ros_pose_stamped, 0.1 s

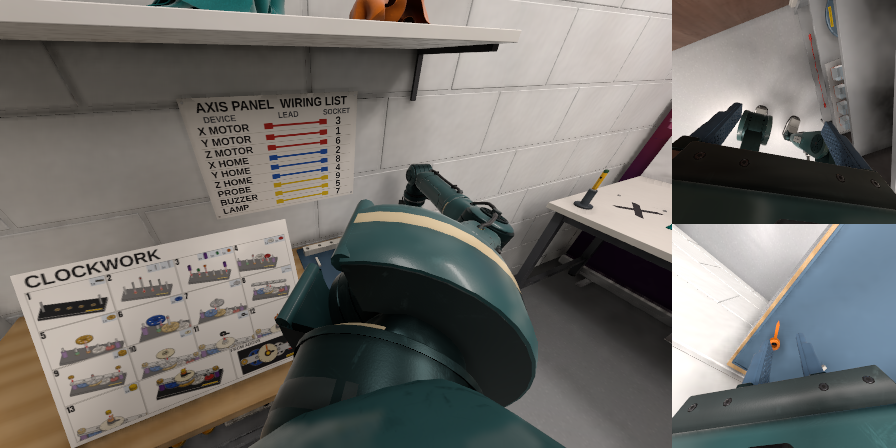R 22 -772 835, 0 1 -100, -5 100 1, 33. L 292 112 665, 10 -6 -99, 13 -99 7, 110. Base. Head -72 34. Camera 56 -84 1312, 25 -78 -57, -95 -31 0
right_pose: {position: {x: 0.0221, y: -0.7721, z: 0.8346}, orientation: {x: -0.024, y: 1.000, z: 0.003, w: 0.001}}
right_gripper: {position: 0.0335}
left_pose: {position: {x: 0.2918, y: 0.1122, z: 0.6646}, orientation: {x: 0.996, y: 0.068, z: 0.050, w: 0.031}}
left_gripper: {position: 0.1100}
base: {forward: 0.0000, left: 0.0000, turn_left: 0.000}
head: {pan: -1.260, tilt: 0.601}

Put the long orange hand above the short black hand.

right_pose: {position: {x: 0.0358, y: -0.7887, z: 0.8296}, orientation: {x: -0.024, y: 1.000, z: 0.001, w: 0.001}}
left_pose: {position: {x: 0.2916, y: 0.1123, z: 0.6646}, orientation: {x: 0.996, y: 0.068, z: 0.050, w: 0.031}}
head: {pan: -1.258, tilt: 0.601}
